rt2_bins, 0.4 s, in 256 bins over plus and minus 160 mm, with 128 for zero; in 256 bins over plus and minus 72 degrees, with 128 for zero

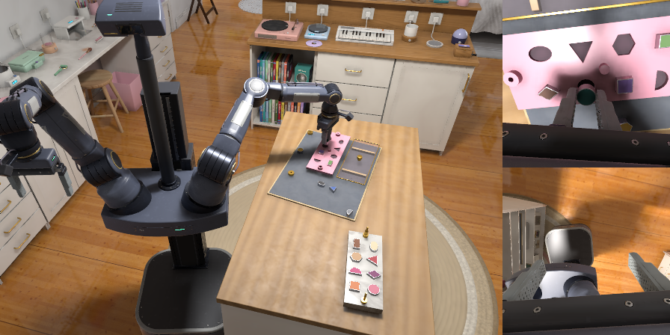R 395 -203 1285, 0 0 -100, 0 -100 0, 110. L -256 653 945, 0 0 -100, 79 -61 0, 25. Base. Camera 1144 317 1983, -76 1 -65, 2 100 -1

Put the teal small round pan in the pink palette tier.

0 128 128 128 128 128 128 0 128 128 126 128 128 128 255 128 128 128
